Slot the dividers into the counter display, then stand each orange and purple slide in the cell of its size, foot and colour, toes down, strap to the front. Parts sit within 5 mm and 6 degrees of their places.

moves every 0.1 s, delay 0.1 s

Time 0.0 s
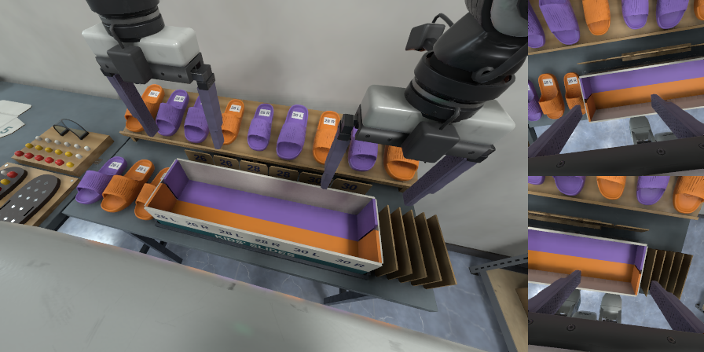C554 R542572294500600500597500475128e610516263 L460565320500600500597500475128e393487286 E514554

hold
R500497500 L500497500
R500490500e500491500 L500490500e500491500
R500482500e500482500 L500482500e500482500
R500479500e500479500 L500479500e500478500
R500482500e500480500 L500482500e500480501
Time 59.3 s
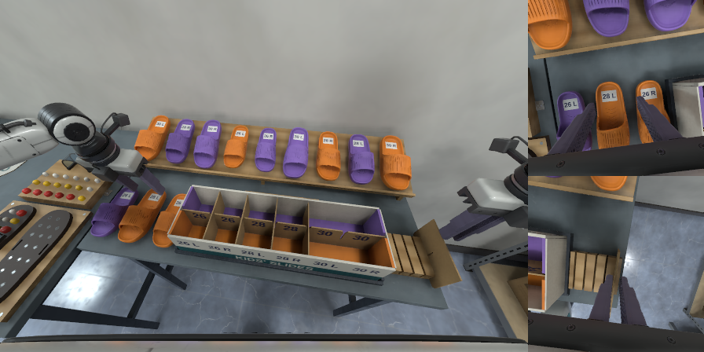C550 R607609295500600500599500485014e635536226 L411618336503598517599500484077e369544262 E500550

R499525500
R500519500
R500511500
hold
R500500500
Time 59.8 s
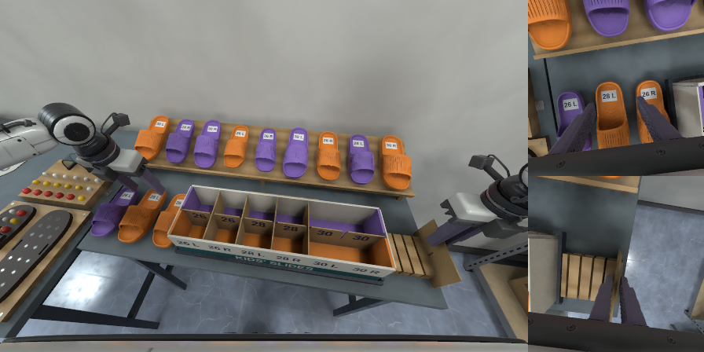C550 R606619295501600500599499485014e635535228 L411618336503598517599500484077e369544262 E500550

R500499500501500500486
hold
R500500500500500500500
hold
hold
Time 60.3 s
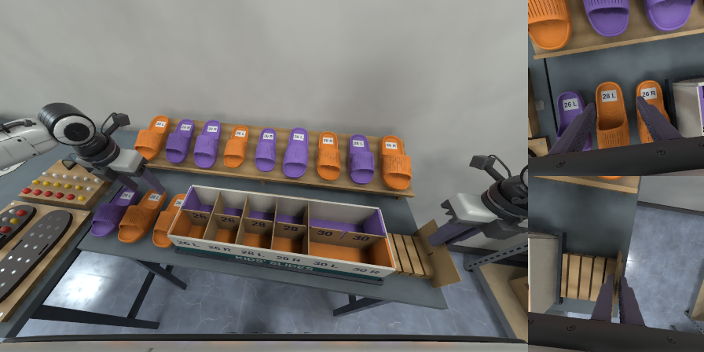C550 R606619295501600501599499485002e635536227 L411618336503598517599500484077e369544262 E500550

hold
R500497500
R500482500
R500464500
R500453500
R498449500
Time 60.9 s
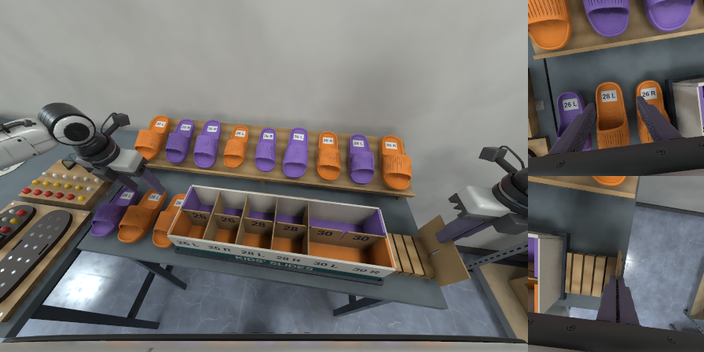C550 R606611295501600501599499485002e635536226 L411618336503599517599500484077e369544262 E500550

R487455502
R473466505
R459482507e497483531 Le499500500
R450495509e494479537
R446501509e491478540
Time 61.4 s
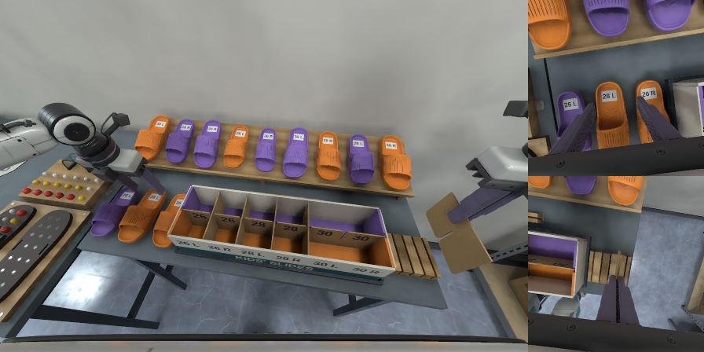C550 R595591297501600500599499485002e635531234 L411618336503598517599500484077e369545262 E500550

R445503508e486480544
R445502509e482480545
R446502509500500502500e477481545
R447502509e473483544
R451503508
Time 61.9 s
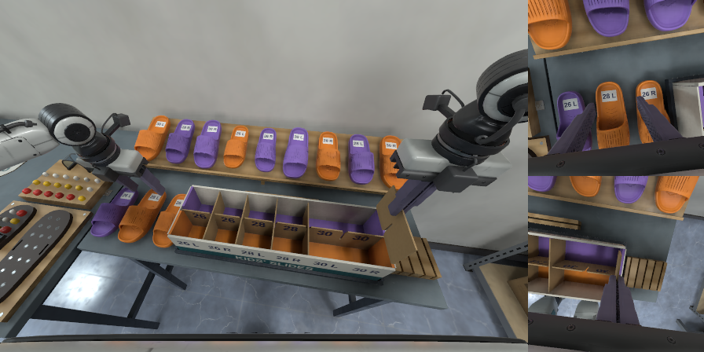C550 R566591302502600500599498485002e626519259 L411618336503599517599500484077e369545262 E500550

R464507506
R479510504
R491507502
hold
hold
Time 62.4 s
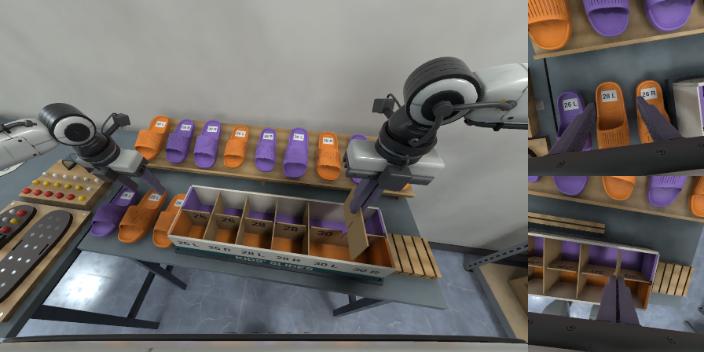C550 R549595305500600500599500485002e616516273 L411618336503599517599500484077e369545262 E500550

R500500500
R500502500 L503501499
R500508500 L519507497
R501517501 L536514496
R501527501 L541522496
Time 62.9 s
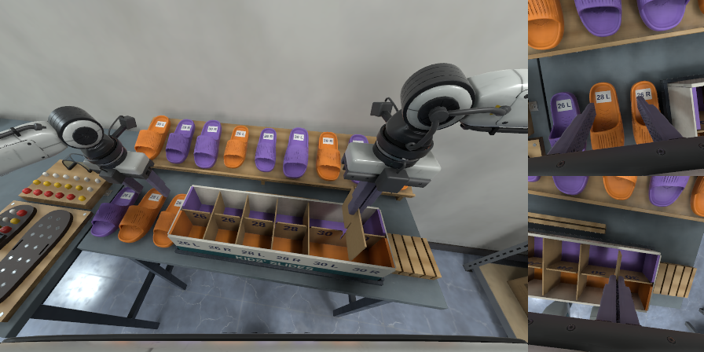C550 R549597305500600500599500485002e616517273 L417620335503598517599500484077e370545263 E500550

R500534501 L536528497
R500536500e496512507 L521529499
R500535500 L507526501500500500478
R500529500 L500516503
R500522500 L500506503501500500479
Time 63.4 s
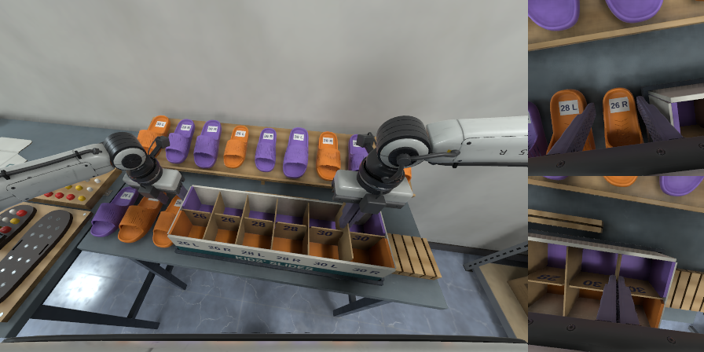C550 R549615305500600500599500485002e615523276 L429634335502599517599500484077e376553270 E500550

R500512500 L500501502
hold
hold
hold
hold
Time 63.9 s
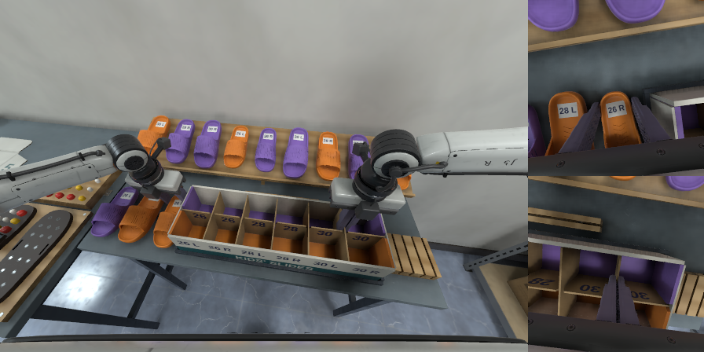C550 R549619305500600500599500485002e614526278 L429634336502598518599500484057e377554271 E500550

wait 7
R500500500
hold
hold
hold
R500501500500500500512 L503484496498500500500
R501501500 L505468491497500500500
L502459484497500500500
L497457476496500501500
